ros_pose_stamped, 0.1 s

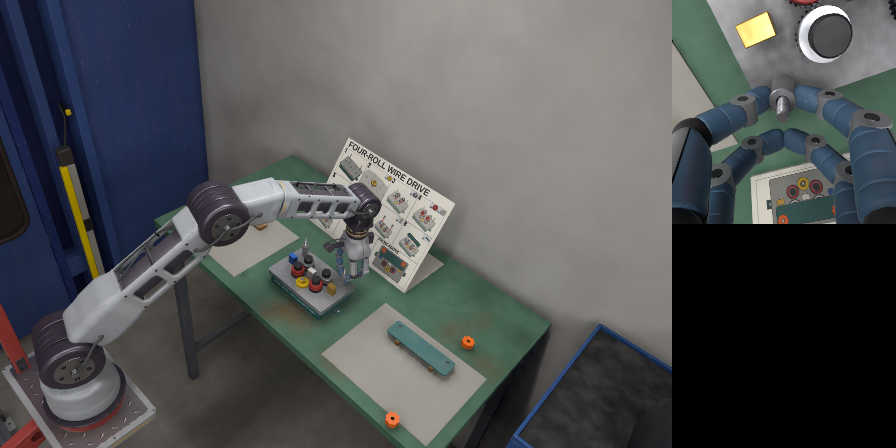R 973 -199 85, -1 0 -100, 35 94 -1, 13, tips 19 -15 147, 18 14 147, -18 5 143, -18 -6 143. Base. Camera 125 -819 1156, 59 48 -65, 69 -72 9
pose: {position: {x: 0.9728, y: -0.1992, z: 0.0849}, orientation: {x: -0.179, y: -0.984, z: 0.002, w: 0.005}}
gripper: {position: 0.0127}
thumb: {thumb_x: 0.0185, thumb_y: -0.0148, thumb_z: 0.1467}
index: {index_x: 0.0184, index_y: 0.0139, index_z: 0.1468}
middle: {middle_x: -0.0184, middle_y: 0.0052, middle_z: 0.1435}
ring: {ring_x: -0.0184, ring_y: -0.0061, ring_z: 0.1433}
base: {forward: 0.0000, left: 0.0000, turn_left: 0.000}

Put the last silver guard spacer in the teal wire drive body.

pose: {position: {x: 0.9728, y: -0.1992, z: 0.0837}, orientation: {x: -0.179, y: -0.984, z: 0.002, w: 0.005}}
gripper: {position: 0.0000}
thumb: {thumb_x: 0.0185, thumb_y: -0.0093, thumb_z: 0.1442}
index: {index_x: 0.0184, index_y: 0.0064, index_z: 0.1438}
middle: {middle_x: -0.0184, middle_y: 0.0012, middle_z: 0.1415}
ring: {ring_x: -0.0184, ring_y: -0.0021, ring_z: 0.1413}
base: {forward: 0.0000, left: -0.0001, turn_left: 0.000}
